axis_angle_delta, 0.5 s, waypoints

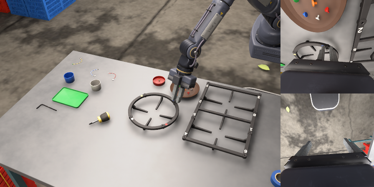R 446 6 319, 0 0 -100, 0 100 0, 110. L 336 697 48, 9 37 -92, -96 27 1, 15. Camera -29 1546 910, 40 -63 -67, -87 -49 -7

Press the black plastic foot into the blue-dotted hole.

right rotation: 0.62 -0.79 0.06 0.1
left position: 0.2 0.5 0.9; rotation: -0.97 0.26 0.00 19.0
